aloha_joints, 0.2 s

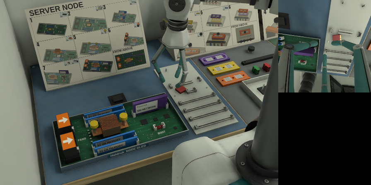R joints 109 39 -100 93 -79 87 -15, 549 -113 926, -1 2 -100, -37 -93 -2, 49, tips 0 -31 200, 27 16 200, -26 15 199. Torso joints 274. Camera -167 242 1575, 71 -23 -66, -33 -94 -2
[1.896, 0.684, -1.741, 1.630, -1.387, 1.523, -0.262, 0.28, 0.000, -0.031, 0.200, 0.027, 0.016, 0.200, -0.026, 0.015, 0.199, 0.274]

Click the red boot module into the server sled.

[1.896, 0.705, -1.761, 1.595, -1.394, 1.515, 0.078, 0.28, 0.000, -0.031, 0.200, 0.028, 0.016, 0.200, -0.026, 0.016, 0.200, 0.274]
